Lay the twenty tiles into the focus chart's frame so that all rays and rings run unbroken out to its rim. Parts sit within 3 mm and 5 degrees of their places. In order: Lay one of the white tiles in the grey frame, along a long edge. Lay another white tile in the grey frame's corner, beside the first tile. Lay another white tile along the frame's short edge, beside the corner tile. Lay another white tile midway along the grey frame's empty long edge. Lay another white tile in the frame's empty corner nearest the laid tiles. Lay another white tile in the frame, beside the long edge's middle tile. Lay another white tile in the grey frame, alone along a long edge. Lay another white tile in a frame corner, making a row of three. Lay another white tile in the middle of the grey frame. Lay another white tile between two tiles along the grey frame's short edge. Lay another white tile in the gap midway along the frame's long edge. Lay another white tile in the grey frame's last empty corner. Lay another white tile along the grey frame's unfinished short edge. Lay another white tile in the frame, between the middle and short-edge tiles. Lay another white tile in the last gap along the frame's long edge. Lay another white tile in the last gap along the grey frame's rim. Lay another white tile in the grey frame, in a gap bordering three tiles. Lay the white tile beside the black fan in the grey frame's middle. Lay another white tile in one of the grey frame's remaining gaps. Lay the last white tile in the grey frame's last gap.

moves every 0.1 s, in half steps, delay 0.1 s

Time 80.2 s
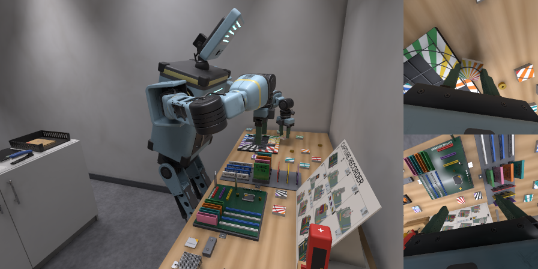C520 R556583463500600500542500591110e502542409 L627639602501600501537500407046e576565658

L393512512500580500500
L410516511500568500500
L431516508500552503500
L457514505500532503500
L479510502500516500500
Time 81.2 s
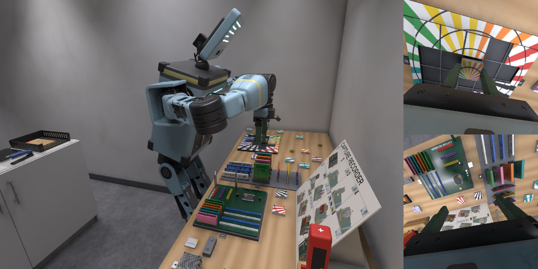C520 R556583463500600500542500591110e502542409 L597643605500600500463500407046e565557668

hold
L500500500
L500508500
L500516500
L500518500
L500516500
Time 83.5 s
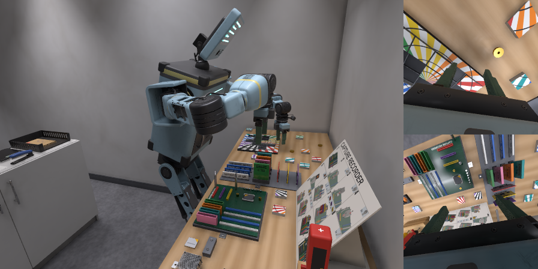C520 R556583463500600500542500591110e502542409 L619639578500600500520500402062e584571646

L577504401502440499500
L577506401502440499500
L573508404499442498500
L571512411500444497500
L563518423500452497500
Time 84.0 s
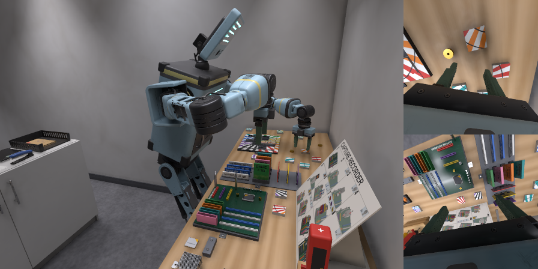C520 R556583463500600500542500591110e502542409 L640640551499600500570501429062e596578613

L551518436500462497500
L535518460500474497500
L520514480499486498500
L509510495499494498500
hold
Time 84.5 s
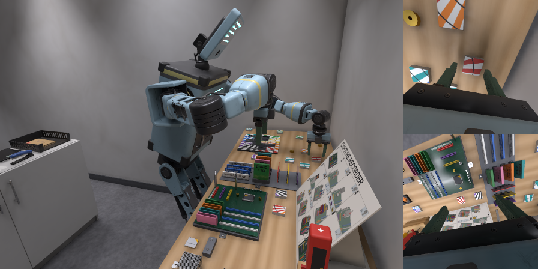C520 R556583463500600500542500591110e502542409 L652645536499600500589501455062e597578588

L501502502
hold
hold
L501508502
L503516500502500499500
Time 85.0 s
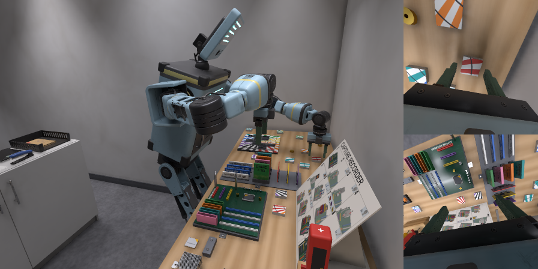C520 R556583463500600500542500591110e502542409 L652646536500600500590500455062e597578588

L502520499
L502518499
L500512500
L498506501500500500475
L500502500
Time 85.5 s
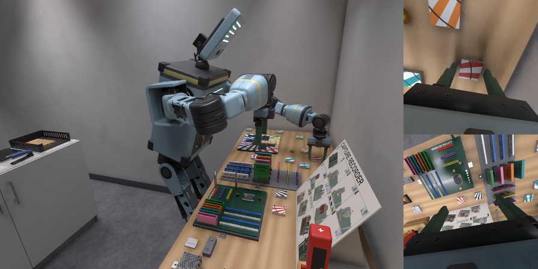C520 R556583463500600500542500591110e502542409 L652649536500600500590500455062e596579586

hold
hold
L500498500
L500490500
L497478503500502500500
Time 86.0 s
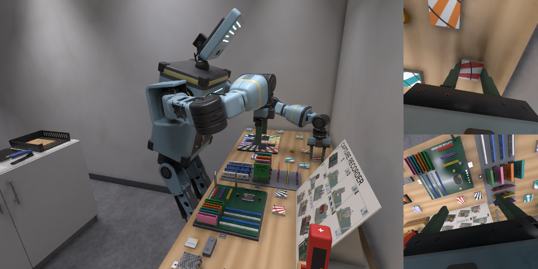C520 R556583463500600500542500591110e502542409 L652649536500600500590500455046e596579586

L483464514500512500500e513488547
L467456526500524500500
L445464541501536502500
L430478551500546503500
L420488560500552503500
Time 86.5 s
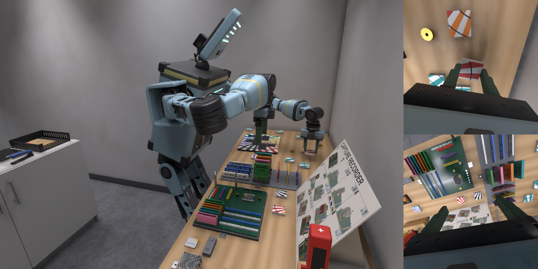C520 R556583463500600500542500591110e502542409 L641640544501600500575500433046e597578607

L411490565501558502500
L405494567501562502500
L403498568500564503500e472484597
L405502570500564503500e468478592
L405506570501564502500
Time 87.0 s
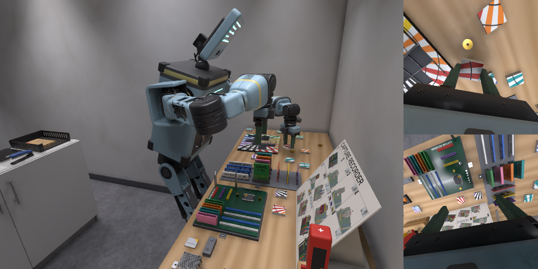C520 R556583463500600500542500591110e502542409 L618638561501600500532500405046e592576629

L405508567501564502500
L405512567500564503500
L415516561498556501500
L432520550500544500500
L453518534501532502500
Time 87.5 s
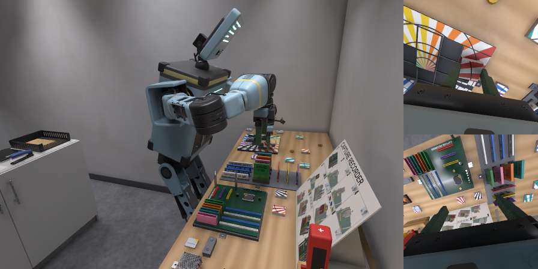C520 R556583463500600500542500591110e502542409 L594641578501600500475500403046e581570651

L474514519501518502500
L490508506500508500500
L497504503
hold
hold
